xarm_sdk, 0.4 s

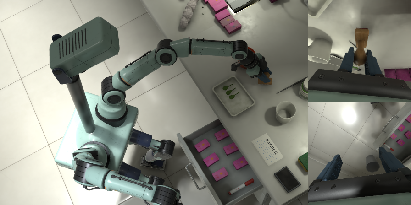R 356 -284 465, 0 0 -100, 0 100 0, 94. L 572 409 325, 57 1 -82, -3 100 0, 30. Camera 601 -485 1961, -26 36 -90, 94 30 -16
right.set_servo_cartesian([356.2, -283.6, 465.5, -180.0, 0.0, 180.0])
right.set_gripper_position(850)
left.set_servo_cartesian([572.3, 408.6, 324.8, -179.8, 34.9, -178.3])
left.set_gripper_position(268)

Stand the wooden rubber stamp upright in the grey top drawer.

right.set_servo_cartesian([356.1, -283.8, 465.5, -180.0, 0.0, 180.0])
left.set_servo_cartesian([562.8, 346.4, 365.2, -179.8, 35.0, -172.3])
left.set_gripper_position(0)
